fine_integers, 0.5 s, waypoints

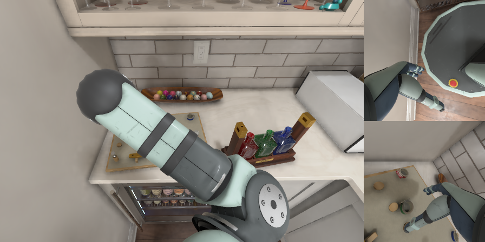R 569 -333 1004, 0 0 -100, 82 -57 0, 81, tips 12 -11 103, 20 88 105, 5 90 105, -9 33 58. L 27 189 481, -61 0 -79, -79 0 61, 81, tips 13 10 103, 18 -89 104, 3 -89 105, -11 -90 102. Base. Head -52 45. Camera 103 -64 1563, 43 -55 -71, -79 -61 0
56949,-33264,100444,27822,14588,23,8060,1237,-1072,10315,1962,8759,10483,528,8951,10499,-853,3297,5831,2710,18911,48052,18477,-18448,-6255,8060,1262,1029,10332,1773,-8900,10427,336,-8949,10526,-1055,-9013,10209,0,0,0,-9102,7921

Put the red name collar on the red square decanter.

57198,-33331,97054,28782,12633,0,6046,1245,168,10424,1950,7621,10521,523,7526,10497,-867,3373,5584,2721,18914,48050,18478,-18449,-6257,8060,1262,1028,10332,1773,-8899,10427,336,-8949,10526,-1055,-9013,10209,14,-1,4,-9099,7921
